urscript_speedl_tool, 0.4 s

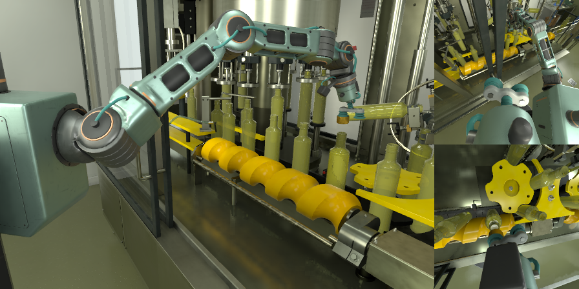R 405 204 897, 37 93 2, 66 -25 -71, 0. L -415 -140 964, 79 61 -5, -14 11 -98, 40. Camera 666, 0 31 95, 100 0 0

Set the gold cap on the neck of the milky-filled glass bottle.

speedl(in_tool([-0.025, -0.021, 0.049, -0.14, 0.37, 0.06]), a=5) # right
rq_move(255) # right
speedl(in_tool([0.000, 0.000, 0.000, 0.00, 0.00, 0.00]), a=5) # left
rq_move(0) # left
